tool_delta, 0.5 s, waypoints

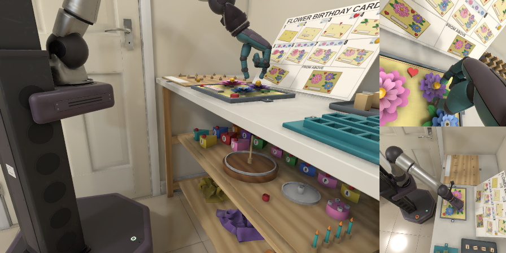R 204 59 704, 0 100 0, 100 0 0, 17, tips 15 24 125, 15 70 126, 6 43 74, -10 40 66, -21 39 60. Base. Camera 901, 0 31 95, 100 0 0

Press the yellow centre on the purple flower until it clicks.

R501489508500500500499t500500500i500500500m500500500r500500500l500500500 B500500500
